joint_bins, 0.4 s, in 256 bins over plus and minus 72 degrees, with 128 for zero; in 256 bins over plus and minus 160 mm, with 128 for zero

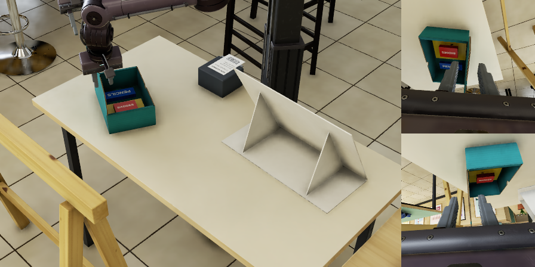R joints 78 9 -120 39 -31 54 43, 598 3 203, -18 68 -71, -97 -22 3, 33. L joints 71 62 -82 73 -74 12 21, 519 377 246, 4 -32 -95, 98 19 -3, 32. Torso joints 901. Base. Camera 404 1811 1240, -9 -76 -65, -99 12 0

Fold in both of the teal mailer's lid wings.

121 119 127 118 132 128 129 76 121 121 126 122 136 125 127 73 128 128 128 128
